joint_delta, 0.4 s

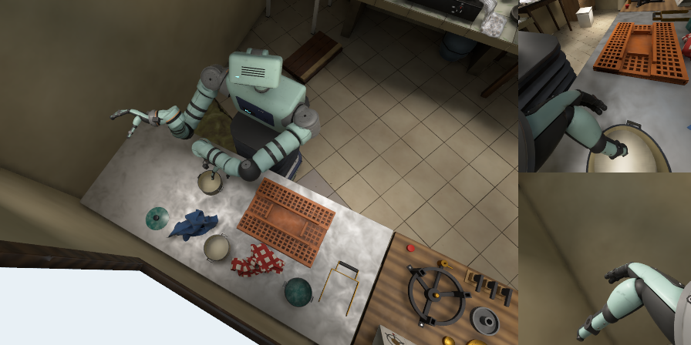R joints 53 19 3 130 -10 -122 132, 498 -360 473, 95 -30 -11, -28 -94 21, 81, tips 13 -10 103, 18 89 104, 3 90 105. L joints 98 5 -93 82 -133 124 25, 392 -43 84, 56 13 -82, 68 -64 36, 64, tips 13 -1 105, 18 -77 105, 4 -79 105. Torso joints 234. Base. Camera 657 400 1430, -27 -20 -94, -53 85 -3

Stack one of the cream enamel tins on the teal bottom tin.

L460474475459485464509487t500494500i500507500m500508500
